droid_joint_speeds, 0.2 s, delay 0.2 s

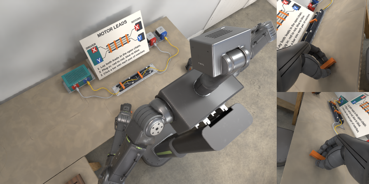R joints 59 87 -123 105 153 -21 -109, 238 -353 18, -13 7 -99, 48 87 0, 15, tips 13 24 105, 20 53 106, 5 52 106, -8 34 56, -18 33 50. L joints -35 52 -24 129 18 -36 6, 236 181 17, 0 0 -100, -74 67 0, 21, tips 12 -22 105, 20 -55 105, 5 -57 105, -8 -34 55, -18 -32 50. Torso joints 824. Base. Camera 11 350 1133, 25 -25 -94, -58 -81 6

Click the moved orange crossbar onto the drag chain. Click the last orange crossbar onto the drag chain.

[0.03, 0.03, -0.01, 0.03, -0.08, -0.01, 0.07, 1.00, 0.000, 0.002, -0.004, 0.001, 0.005, -0.004, 0.000, 0.004, -0.004, 0.000, 0.000, 0.000, 0.000, 0.000, 0.000, -0.02, 0.00, 0.01, 0.02, -0.01, -0.01, 0.01, 0.90, 0.000, -0.016, 0.000, 0.000, 0.015, 0.000, 0.000, 0.013, 0.000, 0.000, 0.000, 0.000, 0.000, 0.000, 0.000, 0.000, 0.000, 0.000, 0.00]
